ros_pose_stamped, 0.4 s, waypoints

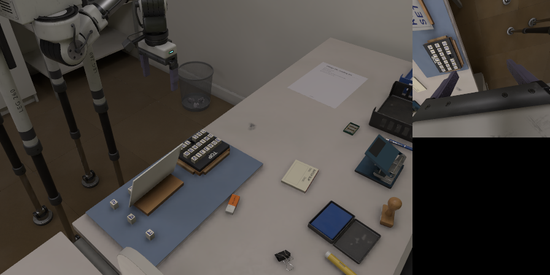R 528 105 961, 0 0 -100, -100 9 0, 110. Camera 1153 -535 1494, -44 62 -65, 81 58 1
pose: {position: {x: 0.5284, y: 0.1047, z: 0.9605}, orientation: {x: 0.674, y: -0.739, z: -0.002, w: 0.000}}
gripper: {position: 0.1099}

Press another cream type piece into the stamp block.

finished: true
